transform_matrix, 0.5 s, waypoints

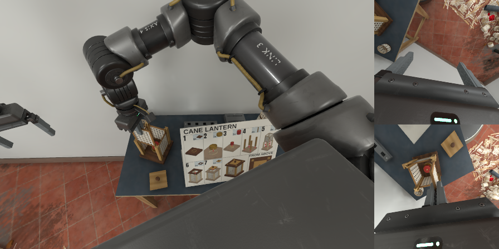R 464 11 258, 0 0 -100, -75 67 0, 3. L 540 340 311, 0 0 -100, 2 100 0, 110. Base. Camera 117 -29 712, 54 -24 -81, -40 -92 0
right matrix: -0.667 -0.745 0.001 0.464 -0.745 0.667 0.000 0.011 -0.001 -0.001 -1.000 0.258; gripper: 0.003
left matrix: -1.000 0.023 0.001 0.540 0.023 1.000 -0.004 0.340 -0.001 -0.004 -1.000 0.311; gripper: 0.110
base: 0.000 0.000 0.000

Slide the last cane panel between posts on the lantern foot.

right matrix: -0.667 -0.745 0.001 0.465 -0.745 0.667 0.000 0.012 -0.001 -0.001 -1.000 0.179; gripper: 0.000
left matrix: -1.000 0.023 0.001 0.540 0.023 1.000 -0.003 0.340 -0.001 -0.003 -1.000 0.311
